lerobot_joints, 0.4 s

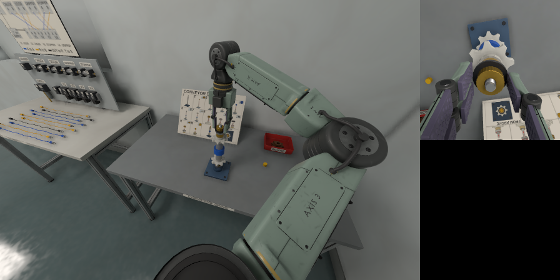R joints 60 109 -71 93 -69 107 70, 708 -83 284, 0 0 -100, 51 86 0, 40. Torso joints 605. Base. Camera 241 -6 604, 76 -5 -65, -7 -100 0
{"j1.pos": 59.8, "j2.pos": 109.4, "j3.pos": -71.1, "j4.pos": 92.9, "j5.pos": -68.9, "j6.pos": 106.9, "j7.pos": 70.1, "grip.pos": 33, "t1.pos": 604.9, "forward.pos": 0.0, "left.pos": 0.0, "turn_left.pos": 0.0}

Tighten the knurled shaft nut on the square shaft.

{"j1.pos": 59.7, "j2.pos": 108.9, "j3.pos": -70.8, "j4.pos": 92.8, "j5.pos": -69.1, "j6.pos": 107.2, "j7.pos": 22.4, "grip.pos": 33, "t1.pos": 605.4, "forward.pos": 0.0, "left.pos": 0.0, "turn_left.pos": 0.0}
